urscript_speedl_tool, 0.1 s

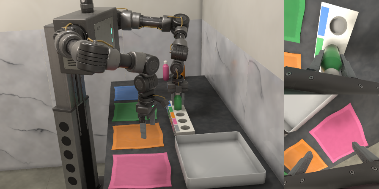R -9 672 1261, 0 100 0, -33 0 -95, 110. L 158 769 1733, 0 100 0, 100 0 6, 43. Base. Camera 855, -2 38 93, 100 5 0

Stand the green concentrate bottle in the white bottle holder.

speedl(in_tool([0.000, 0.000, 0.000, 0.00, 0.00, 0.00]), a=5) # right
rq_move(0) # right
speedl(in_tool([-0.004, 0.001, 0.027, 0.00, 0.00, 0.00]), a=5) # left
rq_move(162) # left
set_base([0.000, 0.000, 0.00])
